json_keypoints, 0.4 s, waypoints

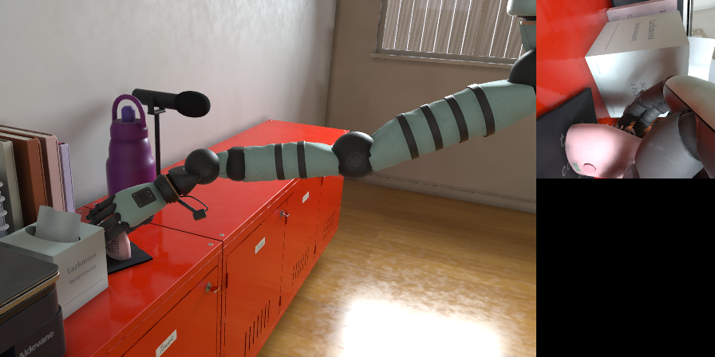R 757 328 53, 70 2 -71, 10 99 12, 57, tips 15 10 125, 24 82 125, 5 82 125, -14 82 122, -35 82 110. Base. Camera 153 1010 501, 34 -88 -33, -92 -38 5
{"arm": {"points": [672.9, 326.3, 138.2, 753.0, 290.3, 47.9, 760.7, 366.4, 57.2], "thumb": [14.8, 9.6, 124.7], "index": [23.6, 81.7, 125.4], "middle": [5.0, 81.7, 125.3], "ring": [-13.9, 81.5, 121.9], "little": [-35.4, 82.3, 109.8]}, "base": [0.0, 0.0, 0.000]}

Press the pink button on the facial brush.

{"arm": {"points": [662.0, 323.0, 121.6, 743.3, 288.7, 31.8, 749.7, 364.1, 41.1], "thumb": [14.8, 11.6, 124.6], "index": [23.9, 82.1, 125.6], "middle": [5.0, 81.9, 125.4], "ring": [-13.7, 81.2, 121.8], "little": [-35.4, 82.5, 109.7]}, "base": [0.0, -0.1, 0.000]}
